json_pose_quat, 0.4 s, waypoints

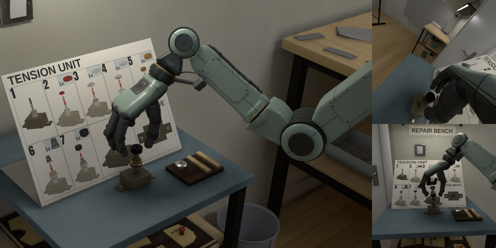R 276 581 105, 0 1 -100, -38 92 0, 49, tips 19 22 149, 31 89 150, 8 90 150, -13 48 80. Base. Camera -924 693 850, 86 -16 -49, -14 -99 8
{"arm": {"position": [0.276, 0.581, 0.105], "rotation": [0.001, -0.195, 0.981, 0.002], "gripper": 0.049, "thumb": [0.019, 0.022, 0.149], "index": [0.031, 0.089, 0.150], "middle": [0.008, 0.090, 0.150], "ring": [-0.013, 0.048, 0.080]}, "base": [0.000, 0.000, 0.000]}

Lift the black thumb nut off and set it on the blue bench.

{"arm": {"position": [0.270, 0.577, 0.105], "rotation": [0.000, 0.042, 0.999, 0.000], "gripper": 0.033, "thumb": [0.019, 0.029, 0.149], "index": [0.031, 0.079, 0.150], "middle": [0.008, 0.080, 0.150], "ring": [-0.014, 0.048, 0.078]}, "base": [0.000, 0.000, 0.001]}
